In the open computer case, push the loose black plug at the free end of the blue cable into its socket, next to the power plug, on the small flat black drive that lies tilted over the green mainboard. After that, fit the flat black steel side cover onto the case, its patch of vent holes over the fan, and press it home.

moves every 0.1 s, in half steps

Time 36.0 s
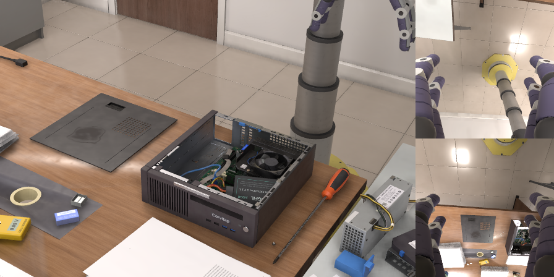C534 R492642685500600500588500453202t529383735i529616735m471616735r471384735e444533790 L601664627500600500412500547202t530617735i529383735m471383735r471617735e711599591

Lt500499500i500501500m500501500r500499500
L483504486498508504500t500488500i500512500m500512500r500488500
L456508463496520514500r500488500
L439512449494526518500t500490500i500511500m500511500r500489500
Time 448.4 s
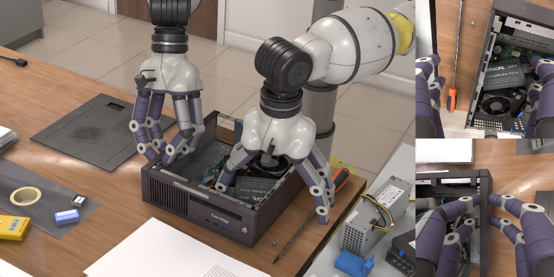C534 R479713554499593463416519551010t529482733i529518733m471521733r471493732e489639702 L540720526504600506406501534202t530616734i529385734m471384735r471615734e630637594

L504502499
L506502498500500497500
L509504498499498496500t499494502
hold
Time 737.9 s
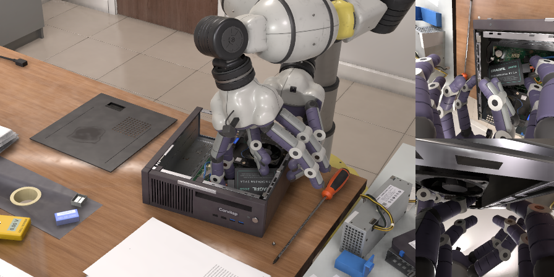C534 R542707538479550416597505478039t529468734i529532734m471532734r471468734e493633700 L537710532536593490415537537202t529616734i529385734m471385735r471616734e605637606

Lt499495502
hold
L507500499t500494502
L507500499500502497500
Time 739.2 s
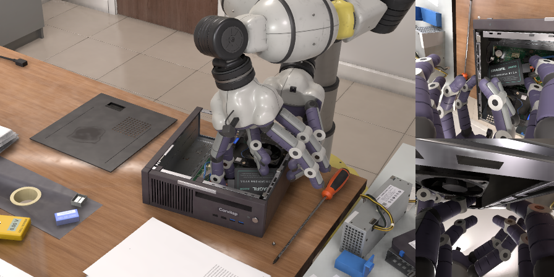C534 R542707538479550416597505478039t529468734i529532734m471532734r471468734e493633700 L537710532536593490415537537202t530615734i529385734m471385735r471615734e605636606

L501500502
L498500501t499496502
L496500501t499498502
L497500503t499499501
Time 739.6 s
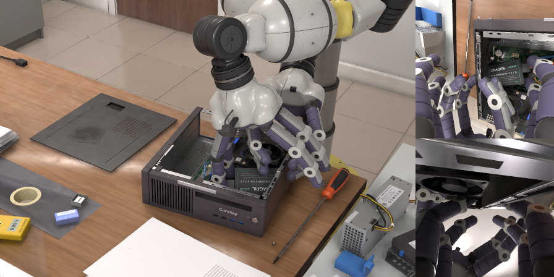C534 R542707538479550416597505478039t529467734i529532734m471532734r471468734e493633700 L537710532536593490415537537201t529611736i529385734m471385735r471615734e604636607

L497502503t499500500
L497502503t499501499
Rt500501500 L497502503t500502499
L500504500t500503499
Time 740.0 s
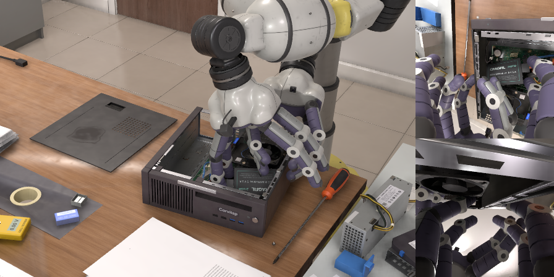C534 R542707538479550416597505478039t529467734i529532734m471532734r471468734e493633700 L536710532536593490415537537201t529611736i529385734m471385735r471615734e603636607

Lt500503499
L500504500t500504499
Lt500504499
L501504502t501505499
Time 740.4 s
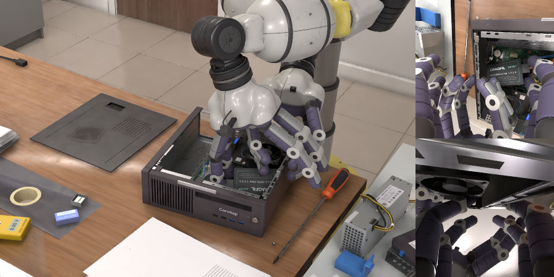C534 R542707538479550416597505478038t529468734i529532734m471532734r471468734e493633700 L536710532536593490415537537202t529613735i529385734m471385735r471615734e603636607

L501504502
L503504500t500504498
hold
hold
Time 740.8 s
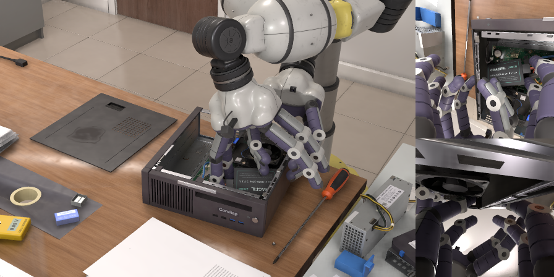C534 R542707538479550416597505478038t529468734i529532734m471532734r471468734e493633700 L537711532536593490415537537202t529616734i529385734m471385735r471615734e604636607

hold
hold
Rt500500501
Lt500502500
hold
